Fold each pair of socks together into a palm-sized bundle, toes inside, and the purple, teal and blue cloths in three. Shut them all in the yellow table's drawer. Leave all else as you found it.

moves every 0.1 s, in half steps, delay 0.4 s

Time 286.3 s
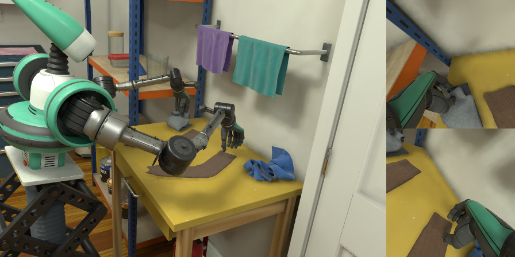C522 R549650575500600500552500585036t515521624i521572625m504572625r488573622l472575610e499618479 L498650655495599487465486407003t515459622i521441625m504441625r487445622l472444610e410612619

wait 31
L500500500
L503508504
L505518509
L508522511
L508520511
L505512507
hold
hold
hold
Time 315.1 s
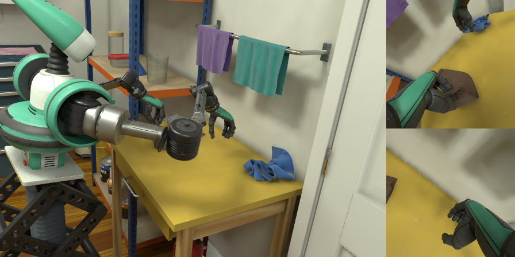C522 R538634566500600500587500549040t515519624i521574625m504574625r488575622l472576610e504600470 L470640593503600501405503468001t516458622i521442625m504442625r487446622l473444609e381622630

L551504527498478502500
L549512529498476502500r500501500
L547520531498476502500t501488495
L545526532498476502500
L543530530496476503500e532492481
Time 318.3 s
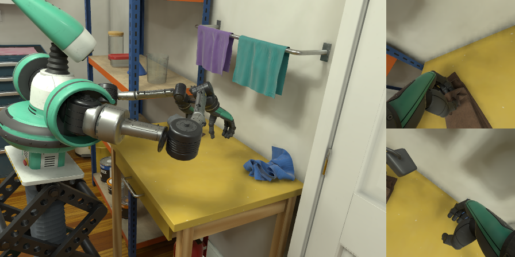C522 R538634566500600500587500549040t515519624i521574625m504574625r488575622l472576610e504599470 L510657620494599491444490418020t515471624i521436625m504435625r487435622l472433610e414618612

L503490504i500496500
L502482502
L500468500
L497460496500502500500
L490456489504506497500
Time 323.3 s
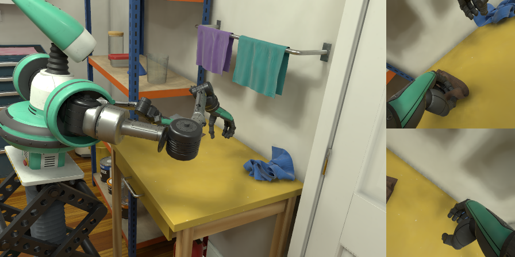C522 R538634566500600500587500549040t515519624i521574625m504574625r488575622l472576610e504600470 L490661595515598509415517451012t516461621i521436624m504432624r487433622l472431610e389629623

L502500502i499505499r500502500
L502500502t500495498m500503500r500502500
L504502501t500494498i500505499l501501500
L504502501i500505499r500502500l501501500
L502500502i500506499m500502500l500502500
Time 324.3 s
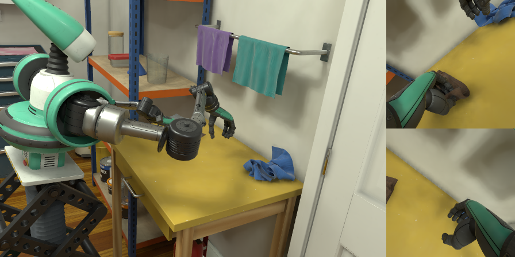C522 R538634566500600500587500549040t515519624i521574625m504574625r488575622l472576610e504600470 L492661596515598509415517451005t516459621i521441624m504438624r487441622l473439610e390629623

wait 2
L500496500m500503499
L502488502498498502500
L507474505497494505500t500490497
L509464509495490507500r500501500
L512460510495488507500e530478497
L514462512497486507500i499508497m500504499r500502500l500501500
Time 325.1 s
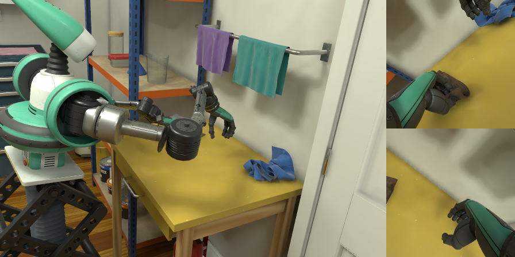C522 R538634566500600500587500549040t515519624i521574625m504574625r488575622l472576610e504600470 L492660596515598509415517451004t516460622i521441625m504439624r487443621l472442610e390629623

L515462516497484507500t500490496
L515462518495484507500
L518462524495482507500
L520464525495482507500i500509498
L522468527495480505500
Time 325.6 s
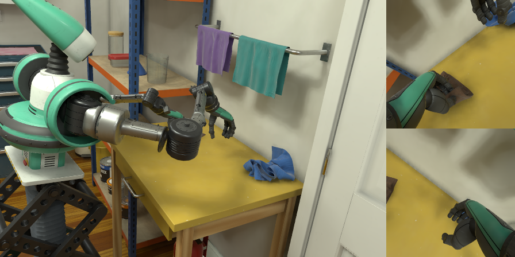C522 R538634566500600500587500549040t515519624i521574625m504574625r488575622l472576610e504599470 L495652598509599506418511443003t516459622i521441625m504440624r487444621l472442610e396625622

L520476527495480505500
L521486529493480505500t501489496m501504499r500501500l500501500
L523492533493480505500t501488496i499509497
L524496537495478505500
L526498537495478505500r501502500l501501500
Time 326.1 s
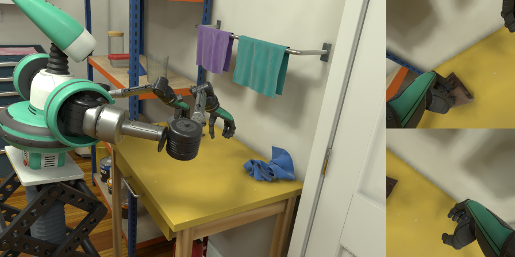C522 R538634566500600500587500549040t515519624i521574625m504574625r488575622l472576610e504599470 L499643604502600502428503430003t516459622i521441625m504440625r487445621l472443610e405620619

L526498537495478505500m500504498
L523498535494478503500
L521502533494480503500t501487495r500501500
L521508533494482503500i500510497
L521516531494484503500m500504499
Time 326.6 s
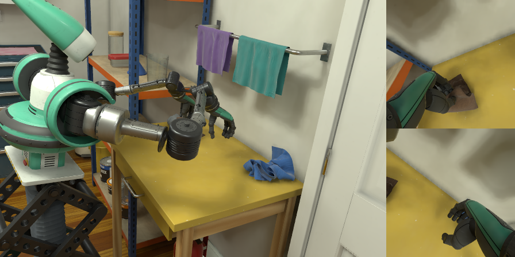C522 R538634566500600500587500549040t515519624i521574625m504574625r488575622l472576610e504599470 L505641613497600496443495418003t516460623i520442625m504441625r487445622l472444610e412615615

L519524530496484501500
L516530526496486501500l500501500
L516534524498490500500m500505498
L515534520
L511532517500498500500
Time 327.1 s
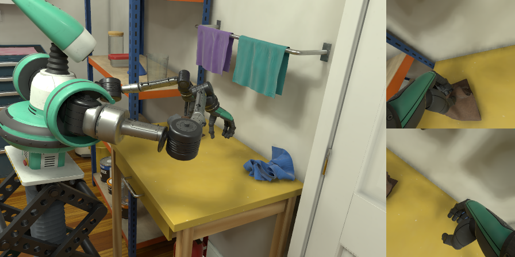C522 R538634566500600500587500549040t515519624i521574625m504574625r488575622l472576610e504599470 L511643621495599489458488410003t516460623i521442626m504441625r488447622l473444610e419610610

L508524511r500501500
L503518508
L503508504
hold
hold
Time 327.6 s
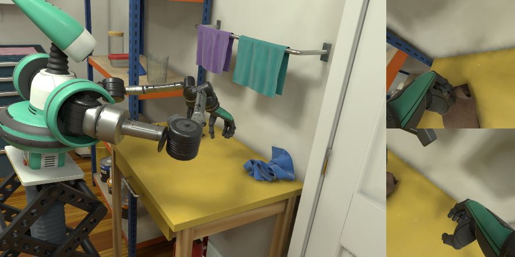C522 R538634566500600500587500549040t515519624i521574625m504574625r488575622l472576610e504599470 L515652627495599487465486407003t515460623i521442626m504441625r488447622l473445610e423609605

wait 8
L500500502
L501500504t501492498i500506498m500503499r500498500l499498500
L503498504t500501500i500501499m500501500r500495500l499494500
L503498504t500506501i500498500m500498500r500493500l499492500
L503498506t499509501i500495500m500496500r500491500l499492500
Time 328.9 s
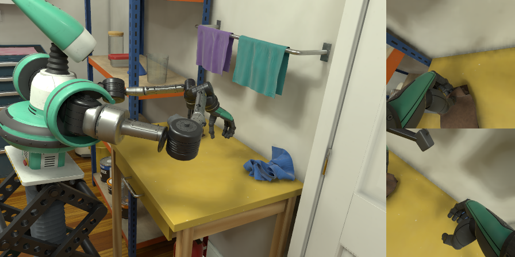C522 R538634566500600500587500549040t515519624i521574625m504574625r488575622l472576610e504599470 L516654628495599487466486407003t515460623i521442626m504441625r488447622l473445610e424609604

L503500506i500497500m500498500r500496500l501496500
L503500506t500508500i500494500m500494500r500494500l501494500
Lt500502500i500498500m500498500r500498500l501498500
L501498504t500506500i500494500m500494500r500493500l500493500
L503498506t500501500i500498500m500498500r500497500l500498500
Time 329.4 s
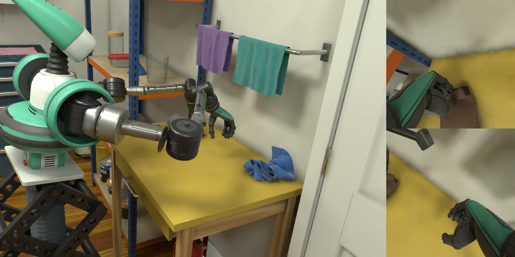C522 R538634566500600500587500549040t515519624i521574625m504574625r488575622l472576610e504599470 L516654629495599487466486407010t515465624i521440626m504440625r488440622l472438610e425608603

L503498506t500506500i500493500m500493500r500493500l500493500
L501500504t500501500i500499500m500499500r500499500l500499500
L501500504t500507500i500494500m500494500r500494499l500493500
L501498506i500495500m500495500
L503490504r500495500
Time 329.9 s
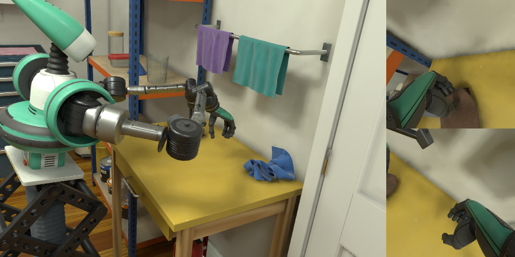C522 R538634566500600500587500549040t515519624i521574625m504574625r488575622l472576610e504599470 L517654631495599487466486407023t515473624i521434626m504434625r488433622l473432610e425607602

L503482504e503480504
L502470502e499474508
L498460502
L497450492504508497500
L491448481508516497500
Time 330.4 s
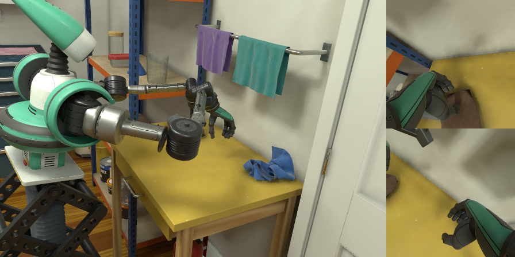C522 R538634566500600500587500549040t515519624i521574625m504574625r488575622l472576610e504599470 L517654632495599487466486407038t515480624i521426626m504426625r487426621l472424610e426606602

L480452465510524497500
L470458450511530494500
L463466441511534492500
L460474435511534492500
L462482435506534497500e459514535
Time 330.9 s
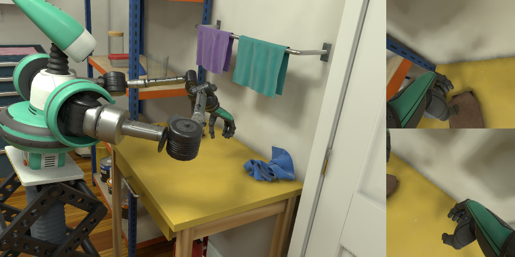C522 R538634566500600500587500549040t515519624i521574625m504574625r488575622l472576610e504600470 L517643631496599490460489409039t515480624i521426626m504425625r487425622l472423610e424602607

L464488439502534500500
L472492448500530502500
L478498459498526502500
L487500478498516500500
hold
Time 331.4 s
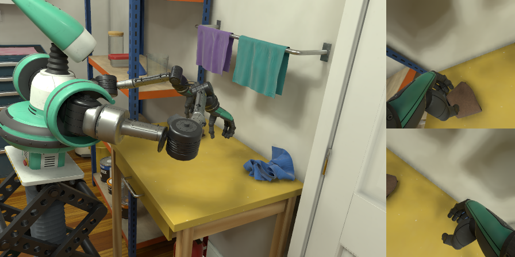C522 R538634566500600500587500549040t515519624i521574625m504574625r488575622l472576610e504600470 L508635616500600500436501423040t515480624i521426626m504425625r487425622l472423610e412609618

hold
hold
B499498499
B498491497
B496481493
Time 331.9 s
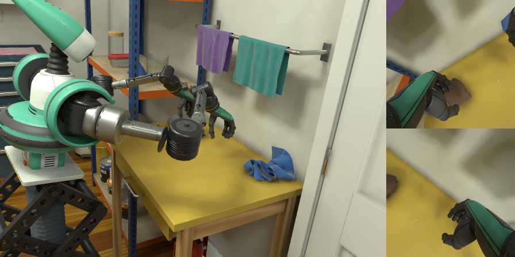C522 R538634566500600500587500549040t515519624i521574625m504574625r488575622l472576610e504600470 L504634608500600500423500436040t515480624i521426626m504425625r487425622l472423610e408611621

B494470489
B492461485
B490455483
B489451482
B488448481
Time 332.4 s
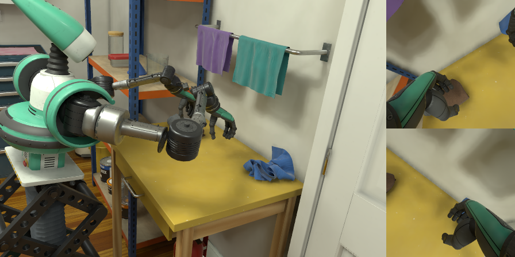C522 R539634562501600500587500548040t515519624i521574625m504574625r488575622l472576610e505600465 L505634604501600499422500437040t515480624i521426626m504425625r487425622l472423610e410611618

B488448480
B489451481
B490455483
B492461486
B493470489
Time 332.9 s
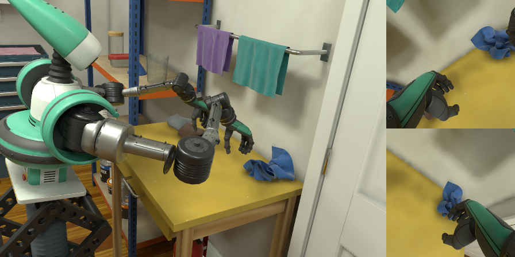C522 R552634530500600500590500543040t515519624i521574625m504574625r488575622l472576610e511600436 L521634574500600500419500442040t515480624i521426626m504425625r487425622l472423610e426611594

B496480492
B498490495
hold
hold
hold
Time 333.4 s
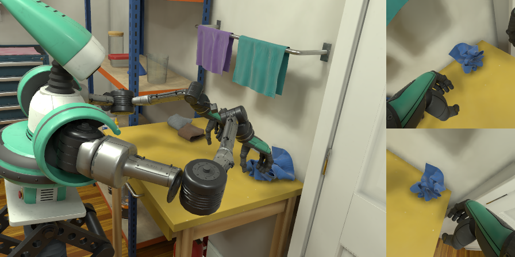C522 R562634499500600501593500538040t515519624i521574625m504574625r488575622l472576610e516600409 L534634545500600500415500447040t515480624i521426626m504425625r487425622l472423610e440611571

L500498498
hold
hold
hold
hold
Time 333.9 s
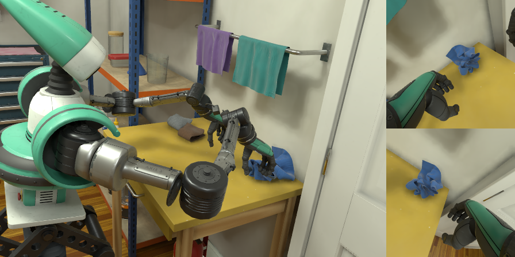C522 R563634497500600500593500537040t515519624i521574625m504574625r488575622l472576610e516600405 L535634543500600500415500447040t515480624i521426626m504425625r487425622l472423610e442611569

R500502502502496498500t500505500i500496500m500496500r500495500l500498500 L495496505496500499500t500504500i500497500m500497500r500497500l500496500
R504508501503490493500t500506500i500495500m500495500r500494500l500492500 L489494508491500495500t500509500i500491500m500491500r500491500l500493500
R509514505505484491500t500506500m500495500l500497500 L480490515486502490500t500510500i500491500m500491500r500491500l500491499
R511520506506480487500t500505500i500495500m500495500r500495500l500496500 L473488520480502487500
R512522510508476485500t500504500i500495500m500496500l500497500 L470486527476502485500
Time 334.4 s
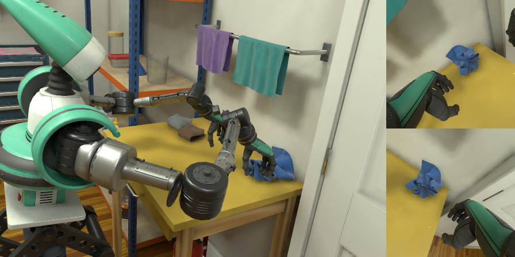C522 R563634496500600500593500537040t515519624i521574625m504574625r488575622l472576610e516600405 L535634542500600500415500447040t515480624i521426626m504425625r487425622l472423610e442611568

R514522510508474485500t500504499i500498499m500499499 L468486527476504487500
R516522510508474487500t500501500i500499500m500499500 L467484525476504487500
R516524512510474486500t500504499i500498500m500498500 L469484525474502486500
R516524512512476488500t501509498i500495500m500496500 L469486525474502486500
R516522512512476488500t500499500i500499500m500499500 L469486525476502485500
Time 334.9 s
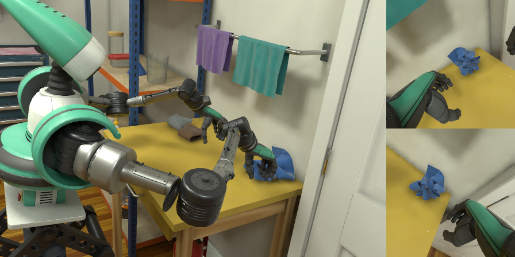C522 R566637498508600504587491548027t515526624i521568625m504568625r488568622l472571610e515602402 L531632545508599488414500448058t515490624i521417626m504416625r487416622l472414609e433615575

R516520514512476488500 L469484525476500485500
R516522514512478488500 L471484525474500486500
R517520516513478490500 L471484523474502486500
R519522515513478490500 L469484523474502486500
R519520517513478490500 L469484523474500486500e441504511
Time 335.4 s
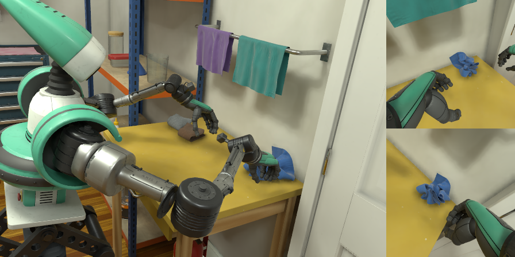C522 R571644502518597517570475567014t516534623i521563625m504564625r488566622l472568610e513605398 L523627552521591464413500450059t515491624i521416626m504416625r487416622l472414609e417620581

R517520518513478492500 L471484523474500486500
R515520522513478492500 L471484523476500485500
R518518524513480492500 L471484521474500486500
R518520526513480492500 L471484521474500486500
R518518526513480494500 L471484521474502486500
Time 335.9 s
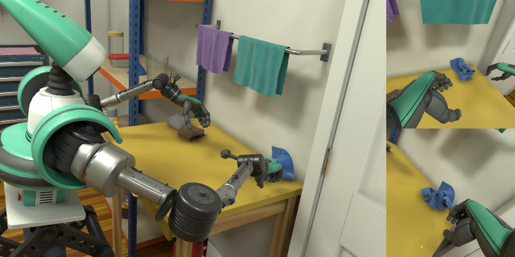C522 R575649506522592531552462576022t515528624i521565625m504565625r488566622l472568610e512608398 L515622557532577444413500450059t515491624i521416626m504416625r487416622l472414609e402623584

R516520526513480494500 L472484518476502485500
R516518526513482494500 L474486516476500487500
R511514521511486494500 L480488513480500491500
R506508515508492497500 L485492510487500494500
L493494505
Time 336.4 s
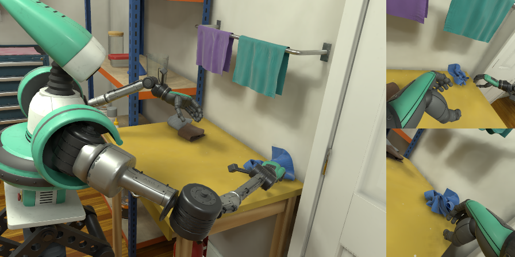C522 R580654513520587546535450579022t515528624i521565625m504565625r488566622l472568610e513614406 L508617562541557429413500450059t515491624i521416626m504416625r487416622l472414609e389625585

L498498500498500498500
R500500500
R500500500500498500500
hold
hold
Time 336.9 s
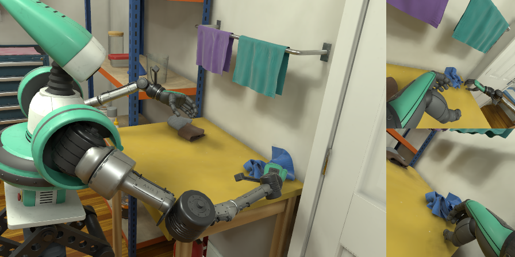C522 R582657519517582555525443578022t515528624i521565625m504565625r488566622l472568610e511624415 L504614565545543421413500450059t515491624i521416626m504416625r487416622l472414609e382626583

R500500502
R501500506
R500500512t500500501
R500500516
R501500520
